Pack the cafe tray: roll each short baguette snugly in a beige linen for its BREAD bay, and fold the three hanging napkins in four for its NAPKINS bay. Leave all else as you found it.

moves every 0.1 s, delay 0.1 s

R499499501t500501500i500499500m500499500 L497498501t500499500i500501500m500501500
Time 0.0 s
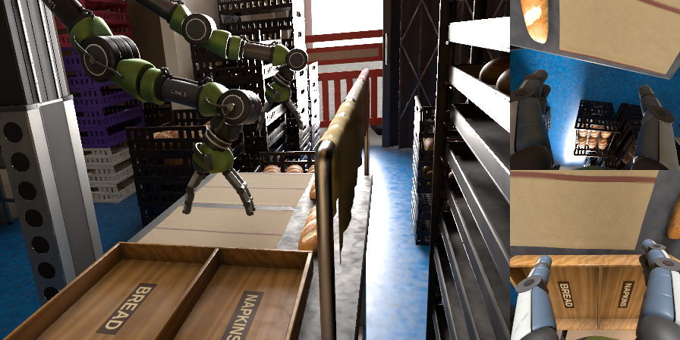C517 R474589475500600500599500484126t500425646i512574647m488574647e416504506 L518574623500600500401500517126t500575645i512426647m488426647e454488630

R500500504t500509500i500491500m500491500 L497501501500500499500t500491500i500509500m500509500
R502500509499500499500t500512500i500488500m500488500 L496504501t500488500i500512500m500512500
R506502518498500497500t500511500i500489500m500489500 L494510501499500497500t500489500i500511500m500511500
R510504528497499495500t500510499i500490499m500490499 L491516501499500495500t500489500i500511500m500511500
R514504537496499494500t500511500i500489500m500489500 L487521502499500494500t500489500i500511500m500511500
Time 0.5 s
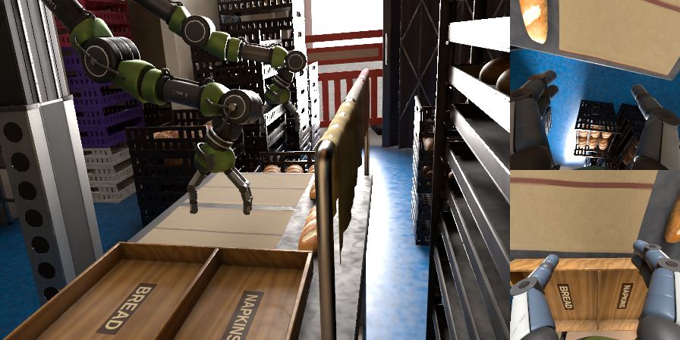C517 R475590478502600499599498484106t500438646i512561647m488561647e416504507 L517576622502600500401502517107t500563646i512439647m488439647e453489630

R514505545496499493500t500511500i500489500m500489500 L485523502499500493500t500489500i500511500m500511500
R513504549497500492500t500501500i500499500m500499500 L482523503498500492500t500497500i500499500m500499500
R511505550497500492500t500509500i500493500m500493500 L480522503498500492500t500492500i500506500m500506500
R510504551498500492500t500503500i500497500m500497500 L478520503498500492500t500497500i500504500m500504500
R507503551498499492500t500504500i500496500m500496500 L477517503499500492500t500496500i500504500m500504500
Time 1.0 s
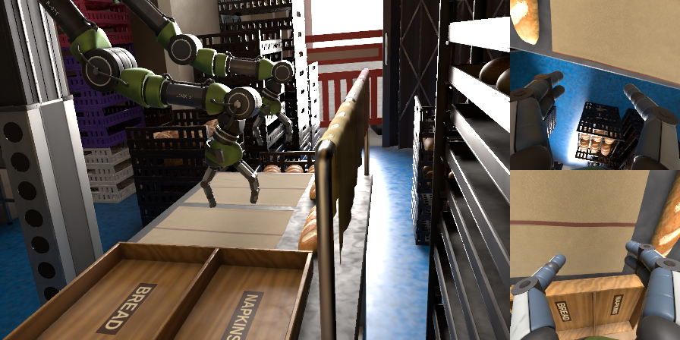C517 R481592497512599493598487485083t500450646i512550647m488550647e411510517 L511586623512599498402512516084t500550646i512449647m488449647e440503632

R504502551499499492500t500507500i500494500m500494500 L475515503499500492500t500497500i500502500m500502500
R502501551499499492500t500518498i500487499m500487499 L473512503499500492500t500486499i500510500m500510500
R499500551500500493500t500504500i500497500m500497500 L471509503498500492500t500500499i500500499m500500499
R497499552501500493500t500494500i500504500m500504500 L469507504498500492500t500503500i500500499m500500499
R494498551501500493500 L467504504498500492500t500507500i500497500m500497500
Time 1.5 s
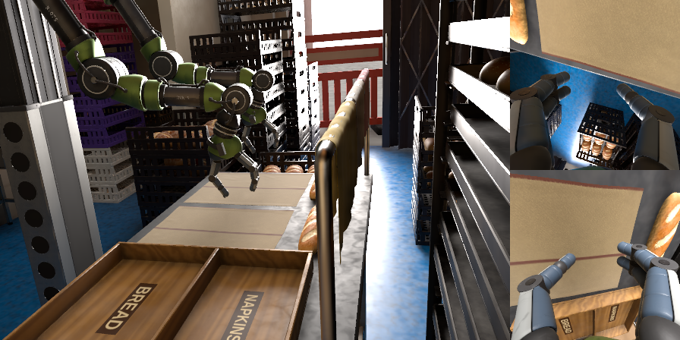C517 R483593519523597492596476486063t500461645i512541647m488541647e403516527 L501592624524597496404524516071t500543645i512455647m488455647e422515634

R492497550501500493500 L466501505499500492500
R490496546502500493500 L468498504499500492500
R489496540502500494500 L471496504499500493500
R490497531502500496500 L477495503499500494500
R492498522 L483496502
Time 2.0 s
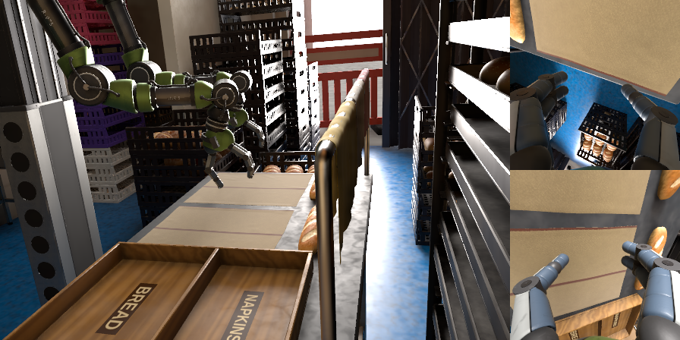C517 R479592539532595493593467485078t500452646i512547647m488547647e393520533 L488592626534594494408535515078t500548645i512453647m488453647e401523637

R496498514501500498500 L489497501
L494498500500500499500
L497499500
hold
hold
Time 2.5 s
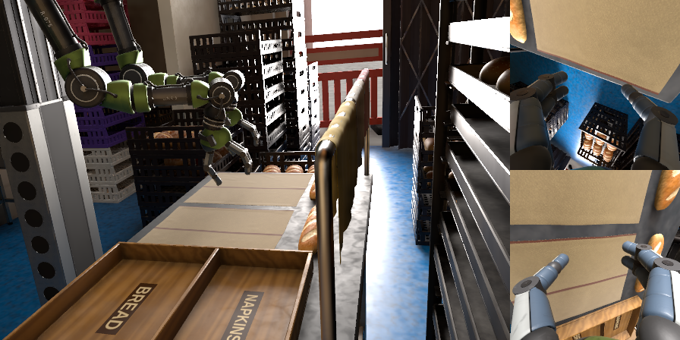C517 R478591544534594494593466485078t500452646i512547647m488547647e390521534 L484591626537593494409537515078t500548645i512453647m488453647e394524638

hold
hold
R498499500
L498499500
R498499500
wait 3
B502495495
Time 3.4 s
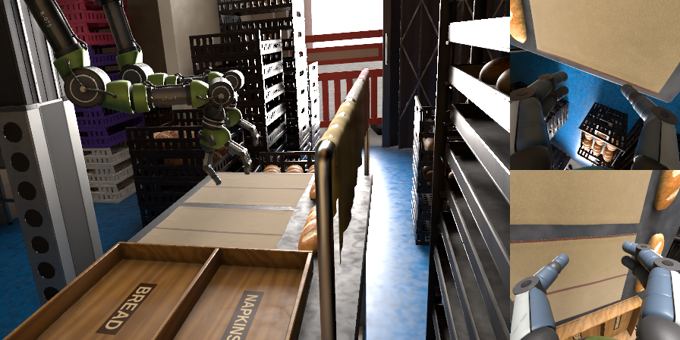C517 R478591544534594494593466485078t500452646i512547647m488547647e390521534 L484591626537593494409537515078t500548645i512453647m488453647e394524638

B507483482
B512469468
B515461460
B514464463
L499499496 B510476476
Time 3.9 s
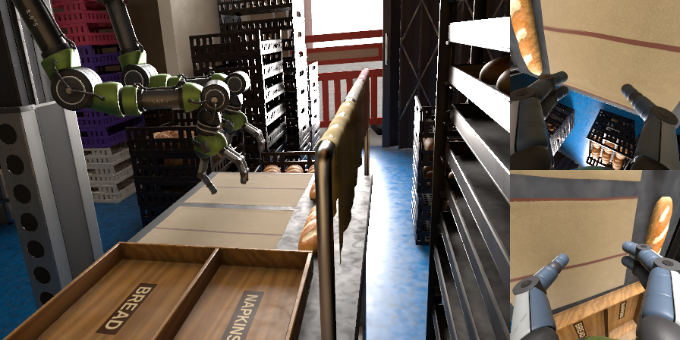C517 R476591519533594491591466476078t500452646i512547647m488547647e388521520 L490591600536593490410537524078t500548645i512453647m488453647e400524623

B505491491
B508500499
B518502501
B529501501
R505504493 B539500500
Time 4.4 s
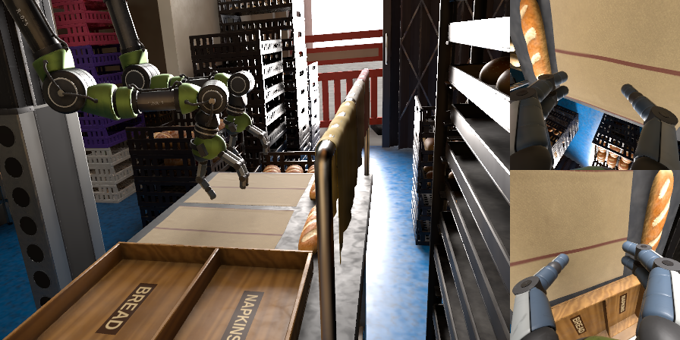C517 R478590512534594489590465474078t500452646i512547647m488547647e389521511 L494590593537592489411538526078t500548645i512453647m488453647e406524613

B547498500
B552497500
B553498500
B553499500
B550499501
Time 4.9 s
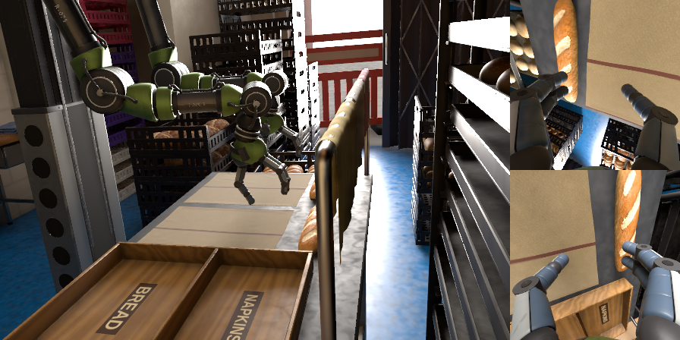C517 R504592500533594491590466473078t500452646i512547647m488547647e413521503 L521591581536593490411537527078t500548645i512453647m488453647e430524606

B545499501
B538500500
B530500500
B520499500
hold
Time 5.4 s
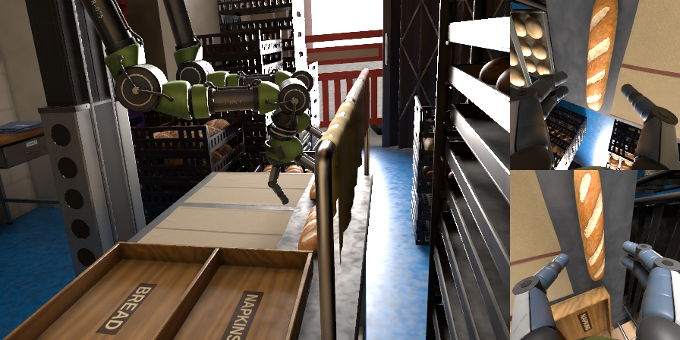C517 R524591496533594490590466474078t500452646i512547647m488547647e434521497 L540591577536593490411537526078t500548645i512453647m488453647e450524599

hold
hold
hold
hold
hold
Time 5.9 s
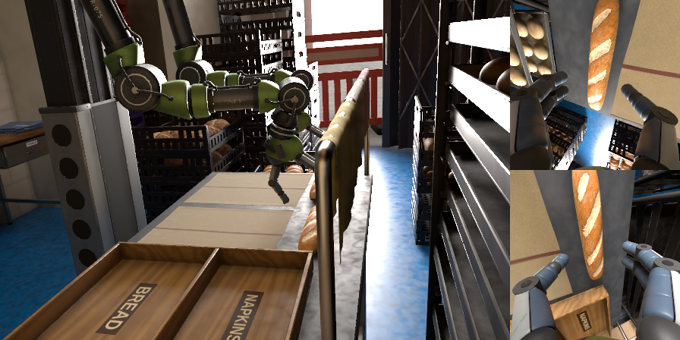C517 R523591496533594490590465474078t500452646i512547647m488547647e435521496 L539591577536593490411538526078t500548645i512453647m488453647e452524599

hold
hold
hold
hold
hold
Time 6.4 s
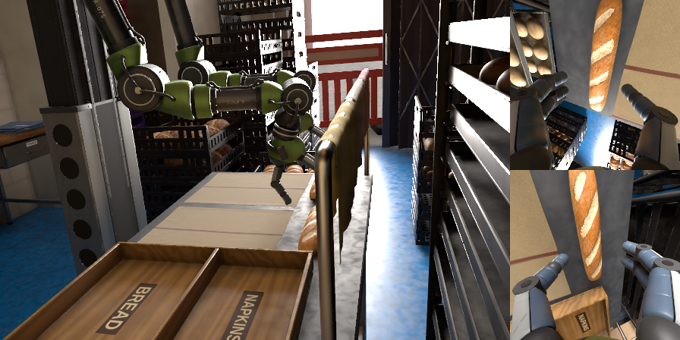C517 R524591495533594490590466474078t500452646i512547647m488547647e436521496 L541591576536593490411537526078t500548645i512453647m488453647e453524598

hold
hold
R500502499 L500502499
R500504499500500501500 L501503499500500501500
R501507499 L502507499501500502500
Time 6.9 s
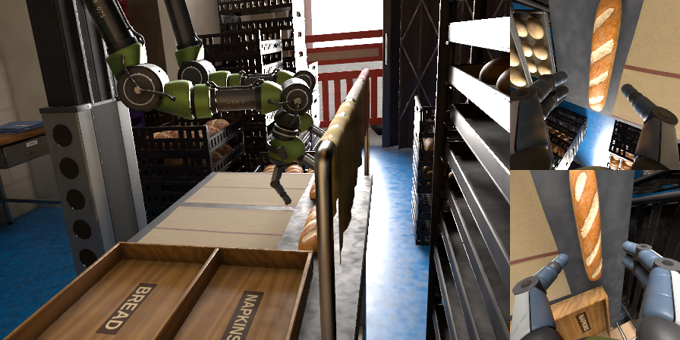C517 R524592495533594490590466474078t500452646i512547647m488547647e436521496 L541592576536593490411537526078t500548645i512453647m488453647e453524598

R503509499501500502500 L504509498501500503500
R504512498501500503500 L504513498501500504500
R505514498501500503500 L506514497501500504500
R505515498501500503500 L505515498501500504500
R503515498501500503500 L505515498501500504500
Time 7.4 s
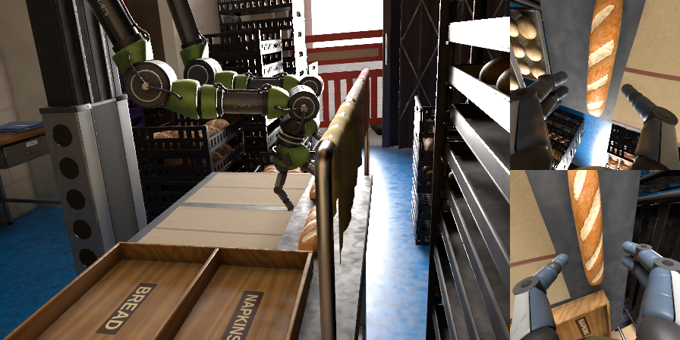C517 R526597494529595491591469473078t500452646i512547647m488547647e441519496 L543597575531595491409532527078t500548645i512453647m488453647e458523597

R503515498501500503500 L503515498501500505500
R502515498501500503500 L503515498501500504500
R503515499501500502500 L502515499502500504500
R502515499501500502500 L503515499502500504500
R502515499501500502500 L502515499501500504500
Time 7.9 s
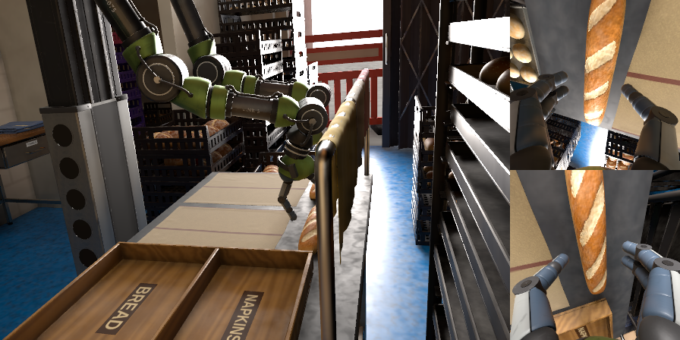C517 R528603494525596492593474473078t500452646i512547647m488547647e448516495 L544604575525597493407526527078t500548645i512453647m488453647e465521595

R502515499501500502500 L502515499501500504500
R502514499501500502500 L501514500501500504500
R501512499 L500512500
R499509499 L500509500501500502500
R499506500500500501500 L499507500
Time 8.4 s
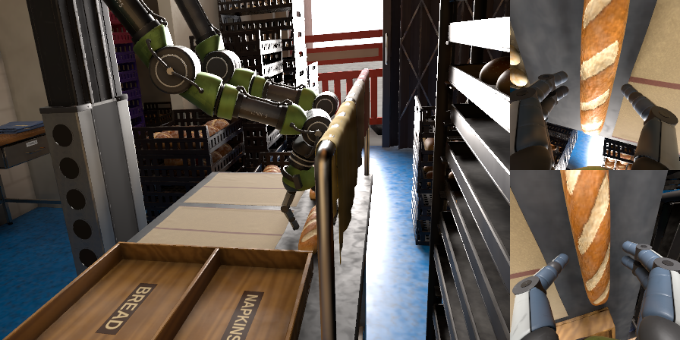C517 R529610494522597494593477473078t500452646i512547647m488547647e455512495 L546610574520598494406520528078t500548645i512453647m488453647e473518593

R498503500
hold
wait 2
Rt500504500i500496500m500496500 Lt500496500i500504500m500504500
Rt500505500i500495500m500495500 Lt500495500i500505500m500505500
Lt500495500
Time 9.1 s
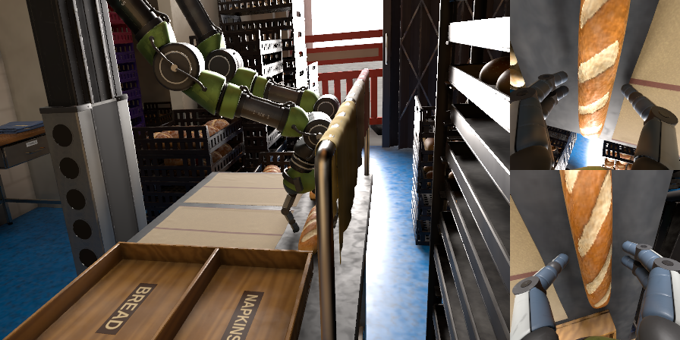C517 R529611493521597494594478473077t500452646i512546647m488546647e458511495 L546611574519598495406520528077t500548645i512454647m488454647e475517592

Rt500505500i500495500m500495500 Lt500495500i500505500m500505500
Rt500505500i500495500m500495500 L499499500t500495500i500505500m500505500
Rt500505500i500495500m500495500 Lt500495500i500505500m500505500
Rt500505500i500495500m500495500 Lt500495500i500505500m500505500
Rt500505500i500495500m500495500 Lt500495500i500505500m500505500
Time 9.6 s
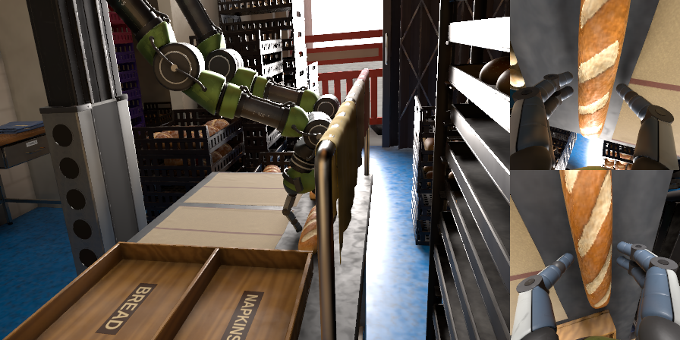C517 R529611493521597494594478473062t500460646i512539647m488539647e458511495 L546611574519598495406519528061t500540645i512461647m488461647e475517592

Rt500505500i500495500m500495500 Lt500495500i500505500m500505500
Rt500505500i500495500m500495500 Lt500495500i500505500m500505500
Rt500502500i500495500m500495500 Lt500499500i500505500m500505500
Rt500499500i500495500m500495500 Lt500501500i500505500m500505500
Ri500495500m500495500 Lt500498500i500501500m500502500
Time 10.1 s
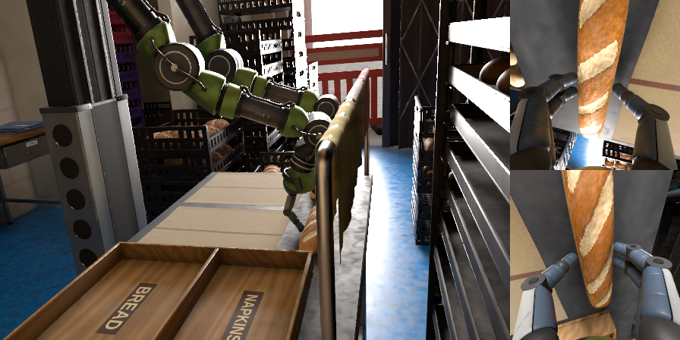C517 R529611493521597494594478473049t500466646i512532647m488532647e458511495 L546611574519598495406520528050t500534646i512467647m488467647e475517592

Ri500500499m500495500 Lt500492499i500503499m500503499
Rt500505499i500499499m500499499 Lt500488498i500505499m500505499
Rt500509498i500497499m500497499 Lt500488497i500507498m500507498
Rt500513498i500493499m500494499 Li500508498m500509498
Rt500510498i500492499m500493499 Lt500490498i500509498
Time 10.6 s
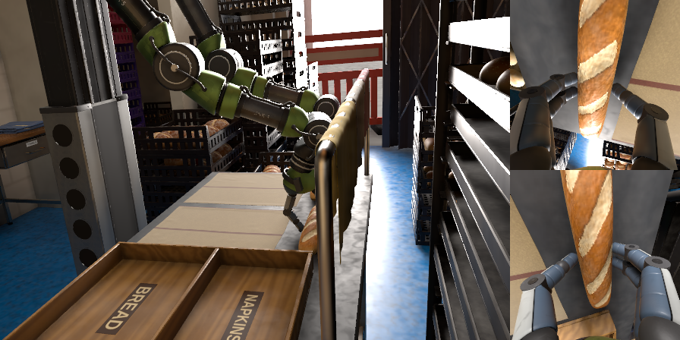C517 R529611493521597494594478473046t500466645i512530646m488530647e458511495 L546611574519598495406519528047t500532645i512468647m488468647e475517592

Rt500510498m500492498
Ri500491498
Rm500492498
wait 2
R498496500 L498496500
R496492501 L497493500500500499500
R494487502500500499500 L494488501499500498500
R491484503 L492485502499500497500
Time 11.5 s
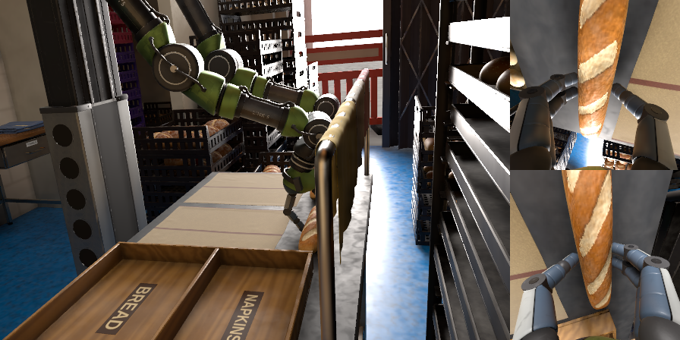C517 R529611493521597494594478473043t500468645i512529646m488529646e456512495 L545611574519598495406520528046t500532645i512469646m488469646e474518593

R487485503 L488485504499500497500
R484487504500500499500 L485487505499500497500
R479491506 L480490506
R474493507 L476492507
R469495508 L472494508
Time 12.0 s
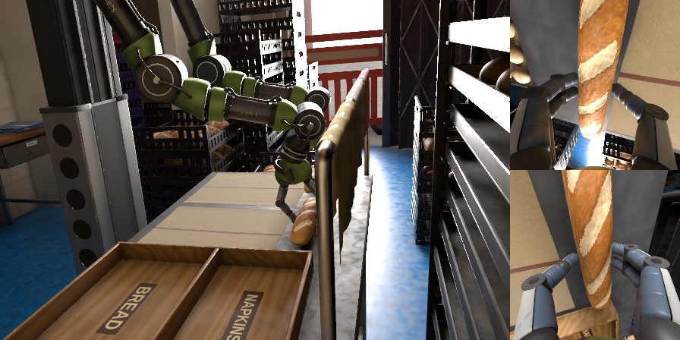C517 R524605495523597494593476473043t500468645i512529646m488529646e446517495 L541606576523597493407524527046t500532645i512469646m488469646e464522595

R466496509 L469495509
R463497510 L466496509
R461497510 L465497510
R459497510 L464497510
R459498510 L463498511
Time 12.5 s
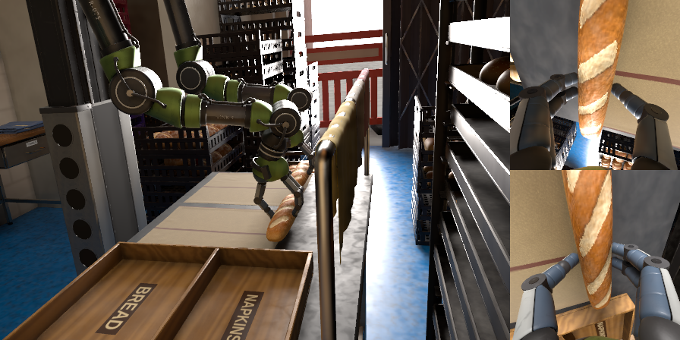C517 R510604499523597494593476473043t500468645i512529646m488529646e430523496 L528604579523597493407524527046t500532645i512469646m488469646e450525599

R460498510 L463498511
R460499510 L464499511
R461499510 L465499510
R461499510 L465499510
R462499510 L465499510
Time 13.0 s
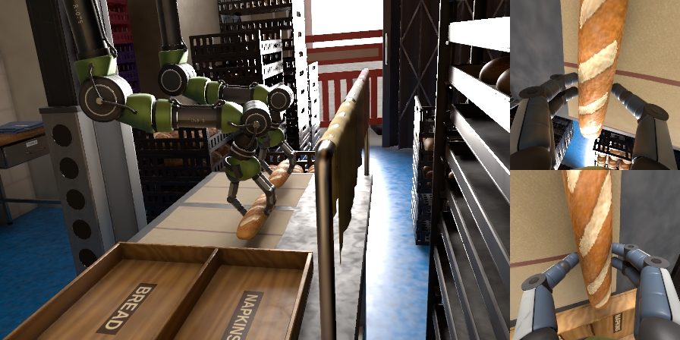C517 R493603502523597493593476473043t500468645i512529646m488529646e412525496 L513603584523597493407524527046t500532645i512469646m488469646e435525603

R461500509 L464500510
R460500509 L464500510500500501500
R460501509 L464501510
R460501510 L464501511501500501500
R461501510500500501500 L464502511501500501500
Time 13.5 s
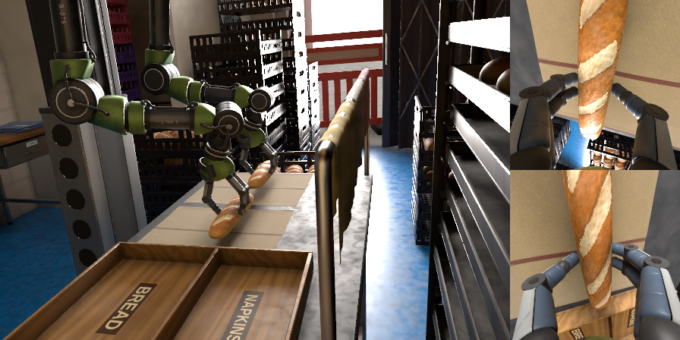C517 R476603506523597493593476473043t500468645i512529646m488529646e396525495 L498603588522597493407523527046t500532645i512469646m488469646e420524606

R462502509 L466502510
R464502509 L468503509500500501500
R468503508 L471503508
R472503507 L475503508500500501500
R477504506 L480505506501500501500
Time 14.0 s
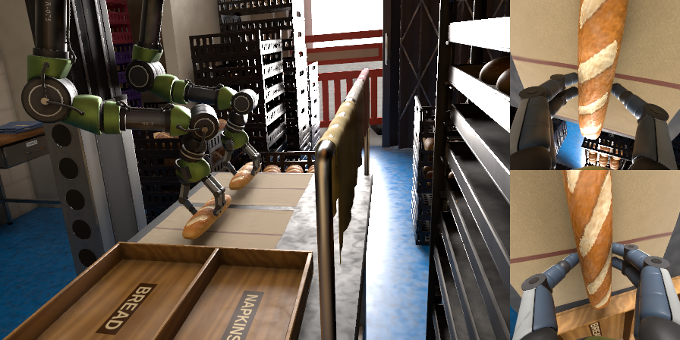C517 R460604510522597493593477473043t500468645i512529646m488529646e384522491 L484605592521598494406522527046t500532645i512469646m488469646e408520609

R482506505501500501500 L484507505501500502500
R487510504 L488510504
R490512503 L491512503
R493512502 L494511502500500501500
R495509502 L496508501
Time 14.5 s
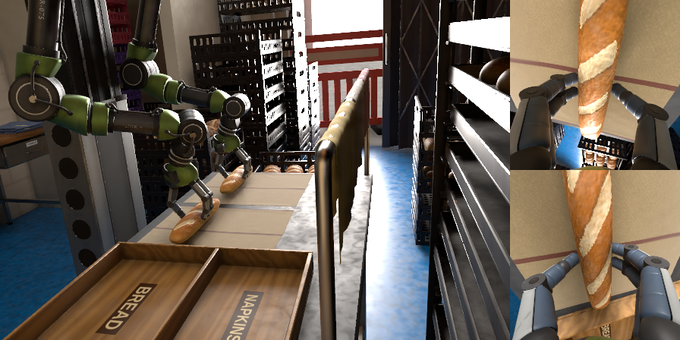C517 R453608512521598494594478473043t500468645i512529646m488529646e379521488 L477608594519598495406520528046t500532645i512469646m488469646e404519610

L498504501
L499502500
hold
hold
hold
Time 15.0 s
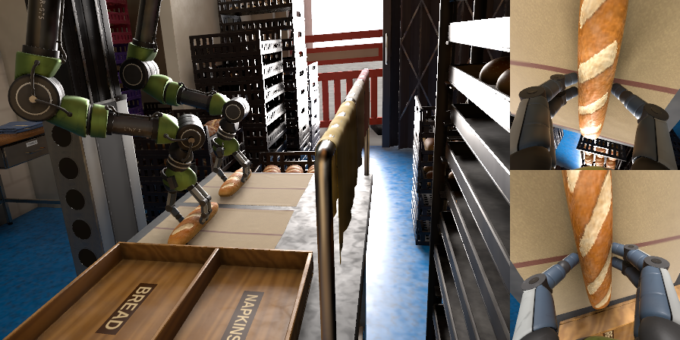C517 R452610512521598494594478473043t500468645i512529646m488529646e379521488 L476611594519598495406519528046t500532645i512469646m488469646e405519610

hold
hold
R500500500
hold
R501500500
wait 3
R499500500t500507499i500494499m500495499 L500500500t500493499i500506499m500506499
Rt500502500i500498500m500498500 Lt500498500i500502500m500502500
Rt500499500i500501500m500501500 Lt500501500i500499500m500499500
Rt500498500i500502500m500502500 Lt500502500i500498500m500498500
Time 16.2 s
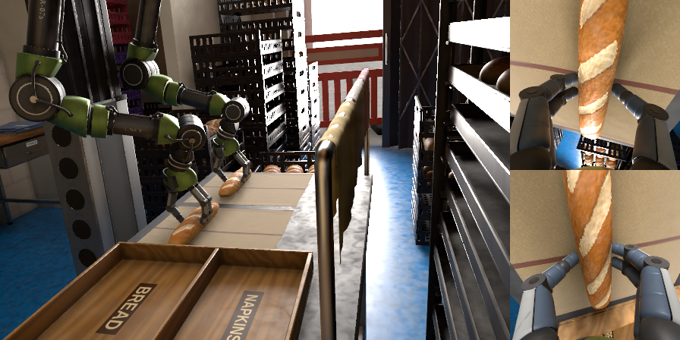C517 R452610512521598494594478473044t500468645i512529646m488529646e380521488 L476611594518598495406519528046t500532645i512469646m488468647e405519610

Rt500497500i500503500m500503500 Lt500503500i500496500m500496500
Rt500496500i500504500m500505500 Lt500504500i500495500m500495500
Rt500493500i500508500m500509500 Lt500507500i500493500m500494500
Ri500508500 Lm500495500
hold
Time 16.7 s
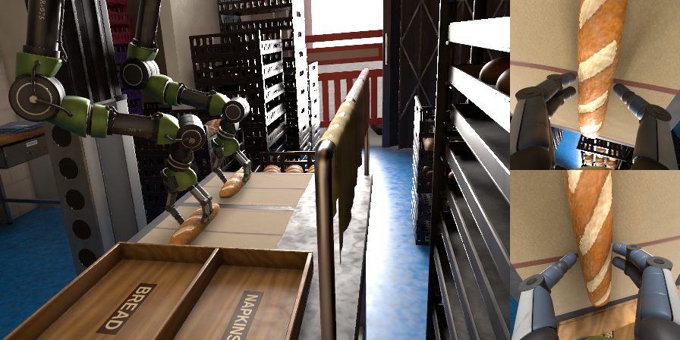C517 R452610512521598494594478473054t500463645i512534646m488534647e380521488 L476611594518598495406519528057t500537645i512464647m488463647e405519610

hold
hold
Rm500501500
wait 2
R499496500 L499496500
R499493500500500499500 L499493500
R498489500 L498489500500500499500
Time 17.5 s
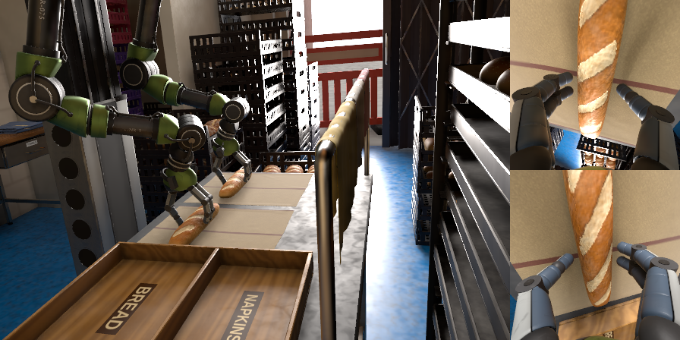C517 R452610512521598494594478473063t500459645i512540646m488540647e380521488 L476610594518598495406519528063t500541645i512460647m488460647e405519610

R497487500499500499500 L498487500
R497486500499501499500 L497485500499500498500
R497486500 L497485500
R497486500500500499500 L497485501499500498500
R497487500500500499500 L498486500
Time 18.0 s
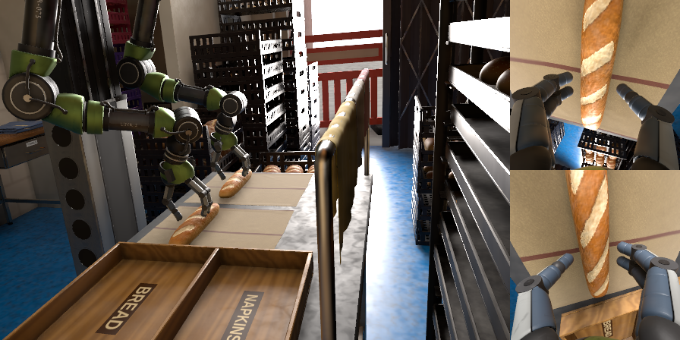C517 R451605512523597493593476472063t500459645i512540646m488540647e377520486 L475605594520598494406521527063t500541645i512460647m488460647e401517611

R499490501 L498490500
hold
R500498500
hold
hold
R493498497t500508500i500492500m500492500 L489497495t500492500i500508500m500508500
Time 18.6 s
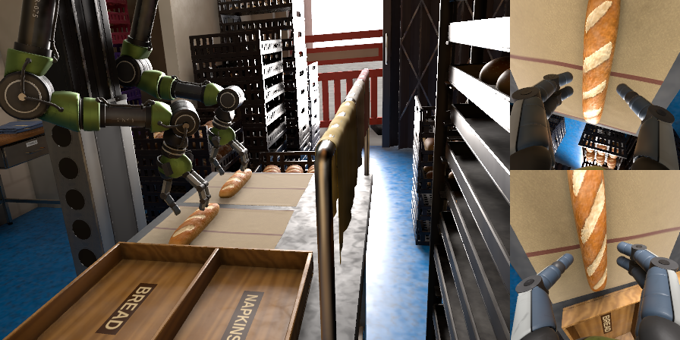C517 R450601512523597493593476472063t500459645i512540646m488540647e375519485 L474601594521597494406522527063t500541645i512460647m488460647e399516611

R487495494t500512500i500488500m500488500 L477495489t500488500i500512500m500512500
R482494491500500501500t500512500i500488500m500488500 L468494483500500501500t500488500i500512500m500512500
R481494491t500502500i500498500m500498500 L466494481t500498500i500502500m500502500
R480496490t500506499i500496499m500495499 L468495479500500501500t500494499i500505499m500505499
R481497490500500501500t500501500i500499500m500499500 L471497478500500501500t500499500i500501500m500502500
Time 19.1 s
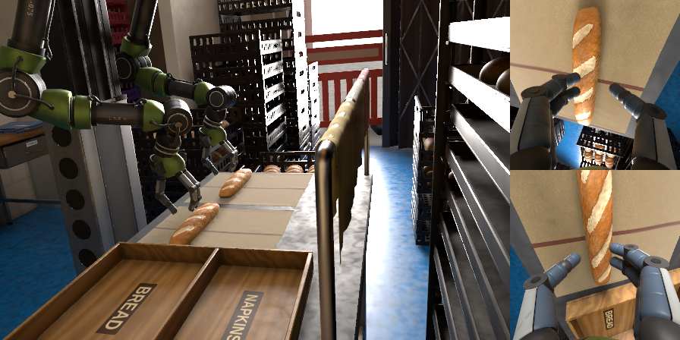C517 R445600510523597493593476472042t500470645i512529647m488529647e370517485 L466600589521598494406522527041t500530645i512471647m488471647e397513621

R481499489500500502500t500505499i500496499m500496499 L473499475500500502500t500494499i500505499m500505499
R481500489501500503500t500501500i500498500m500498500 L475500473500500503500t500499500i500502500m500501500
R480502489501500503500t500503500m500498500 L477501470500500504500t500498500i500502500m500502500
R479503488501500503500t500499501i500499501 L477502468501500504500t500501501i500500501m500500501
R479504488501500503500t500502500i500498500m500498500 L477503467501500504500
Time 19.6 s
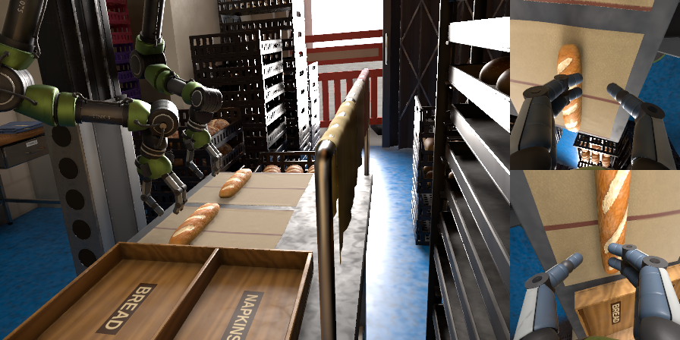C517 R438599505520598494594479472036t500474645i512527646m488526646e362513487 L455599579519598495406520527035t500526645i512474646m488474646e408513638

R480505488501500503500t500499500i500500501m500500501 L477503465501500504500
R480506488501500503500t500499500m500501500 L478504465500500504500
R481507489500500503500m500501500 L479505465500500504500
R482507490501500504500 L481506465500500504500
R484508491 L482506466500500504500
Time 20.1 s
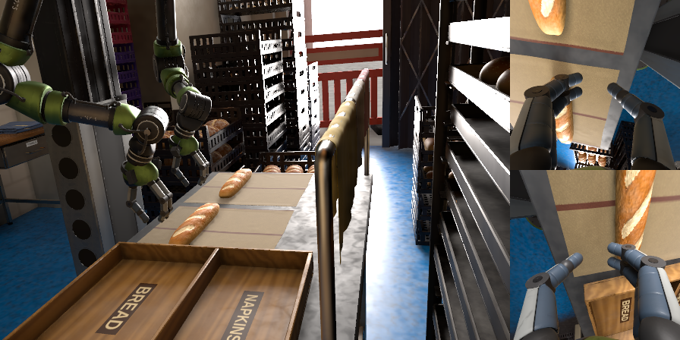C517 R428601500516599496595484472036t500473645i512526647m488526646e357511494 L445601564514599497405514528036t500527646i512474647m488474647e425517638

R487509493501500504500 L483507468501501504500
R488511494501500504500 L484508471501500504500
R490514495501500505500 L486512474501500504500
R492516496501500505500 L488516477501500504500
R494516497501500504500 L490518482500500504500
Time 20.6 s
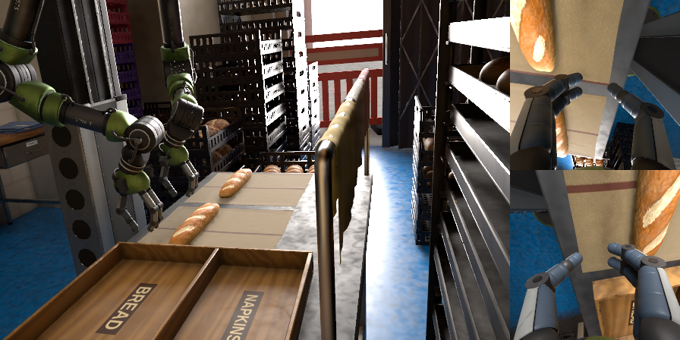C517 R422606497510599497595490472036t500473645i512526647m488526646e357510502 L438604550509600498404509528036t500527646i512474647m488474647e433522627

R495514498501500504500 L492518485500500503500
R497511499 L495516490500500502500
R498508499 L497512493500500502500
R499505500500500501500 L498507496
R499502500
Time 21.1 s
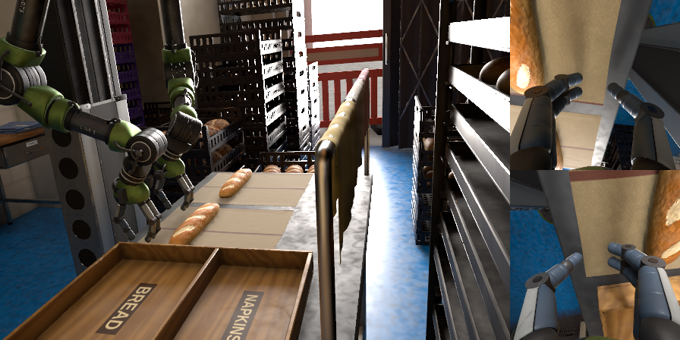C517 R420612496505600498596495472036t500473645i512526647m488526646e360512504 L434611544505600499404505528036t500527646i512474647m488474647e436524619

hold
hold
R500501500 L501501501
R500503500 L501503501
R501504500 L501504500
R501505500 L501505500
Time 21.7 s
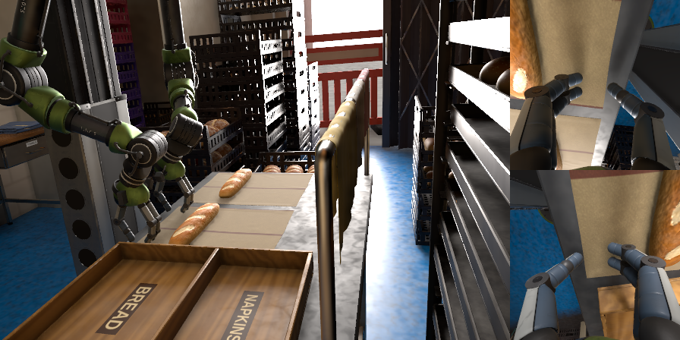C517 R420612496505600498596495472036t500473645i512526647m488526646e361513504 L434612544504600499404504528036t500527646i512474647m488474647e436524618

R501505500 L501504500
L500504500
R500503500 L500503500
R501503500500500500500
L501503500500500499500
